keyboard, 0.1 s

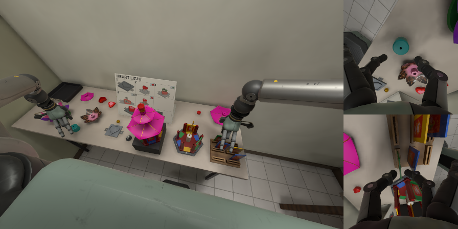R 296 594 297, -3 100 -9, -21 -10 -97, 16, tips 0 -17 145, 23 102 129, 0 16 147, -23 101 131. L -662 632 401, 1 100 -3, -42 3 91, 62, tips 0 41 145, 23 -103 129, 0 -39 147, -23 -103 129. Base. Head 13 53. Camera 1497, 0 81 59, 100 0 0

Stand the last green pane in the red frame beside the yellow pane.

R> f6 x1 thumb 0 1 0 middle 0 -1 0
